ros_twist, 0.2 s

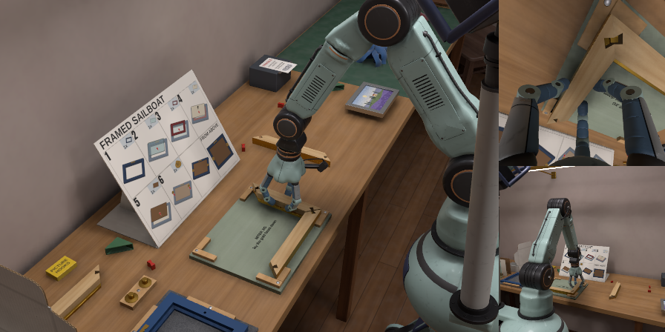R 411 7 44, 7 -2 -100, -1 100 -2, 39, tips 0 -29 147, 22 14 146, -22 15 146. Base. Camera -85 1095 1021, 39 -71 -59, -88 -48 0

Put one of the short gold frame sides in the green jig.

twist: {linear: {x: -0.006, y: -0.002, z: -0.023}, angular: {x: 0.01, y: 0.16, z: -0.04}}
gripper: {position: 0.024}
thumb: {thumb_x: 0.000, thumb_y: 0.000, thumb_z: 0.000}
index: {index_x: 0.000, index_y: 0.000, index_z: 0.000}
middle: {middle_x: -0.005, middle_y: -0.002, middle_z: 0.000}
cmd_vel: {linear: {x: 0.000, y: 0.000}, angular: {z: 0.00}}
